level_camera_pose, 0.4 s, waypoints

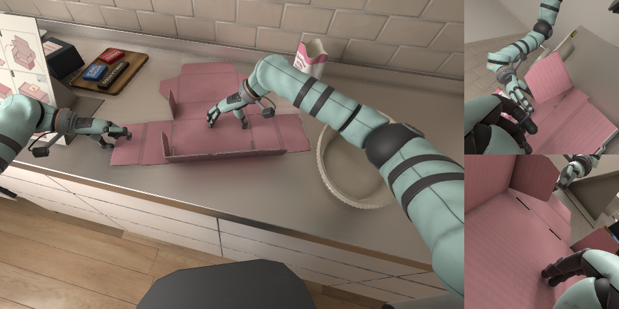R -7 472 425, -3 100 1, -100 -3 7, 81, tips 13 -9 102, 18 89 104, 4 89 105. L -292 469 352, 45 89 4, -89 45 -9, 32, tips 13 -8 91, 13 -70 91, 5 -36 63. Base. Head -7 50. Camera 484, 1 83 56, 100 -1 0
R498618356497600501400497507081t500500500i500500500m500500500 L427617338545589504411545491032t500500500i500500500m500500500 B500500500 E500500

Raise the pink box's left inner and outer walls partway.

R499621356500600500400500507081t498502500m499498502 L429612339547588504412547491030t500498500
